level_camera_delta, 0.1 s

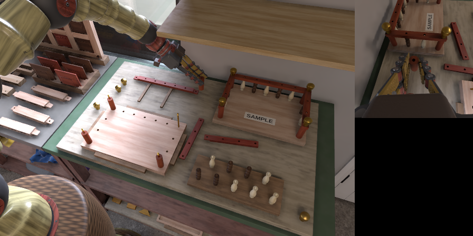R 58 675 752, 69 71 -14, -20 1 -98, 20. Camera 1623, -4 77 63, 100 5 0

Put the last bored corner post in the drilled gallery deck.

R477483455500507500489
